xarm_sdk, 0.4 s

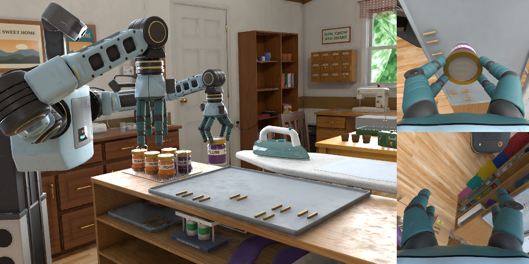R 368 -332 315, 0 0 -100, 0 100 0, 112, tips 19 -66 131, 19 66 131, -19 66 131, -19 -66 131. L 530 266 208, 1 -1 -100, 83 56 1, 55, tips 20 35 130, 19 -36 131, -19 -35 131, -19 36 131. Base. Camera 473 -1217 445, -1 99 -14, 100 0 -4
right.set_servo_cartesian([368.0, -331.9, 314.7, 179.8, 0.0, 180.0])
right.set_gripper_position(850)
right.move_thumb(18.6, -65.9, 131.1)
right.move_index(18.6, 65.8, 131.2)
right.move_middle(-18.6, 65.7, 131.2)
right.move_ring(-18.6, -65.7, 131.2)
left.set_servo_cartesian([529.5, 265.6, 207.9, 179.7, 1.0, 123.8])
left.set_gripper_position(419)
left.move_thumb(19.8, 35.0, 130.1)
left.move_index(18.6, -36.2, 130.8)
left.move_middle(-18.6, -35.0, 130.6)
left.move_ring(-18.6, 35.7, 130.7)
base.move(0.0, 0.0, 0.0)

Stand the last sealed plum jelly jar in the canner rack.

right.set_servo_cartesian([368.0, -330.4, 314.9, 180.0, 0.0, 180.0])
right.move_thumb(18.6, -65.8, 131.2)
right.move_index(18.6, 65.7, 131.2)
left.set_servo_cartesian([459.7, 378.7, 231.9, 180.0, 0.6, 138.4])
left.set_gripper_position(302)
left.move_thumb(18.8, 8.4, 122.9)
left.move_index(18.6, 6.5, 115.0)
left.move_middle(-18.6, 6.6, 114.8)
left.move_ring(-18.6, -6.1, 115.1)
base.move(0.2, -0.1, 0.0)
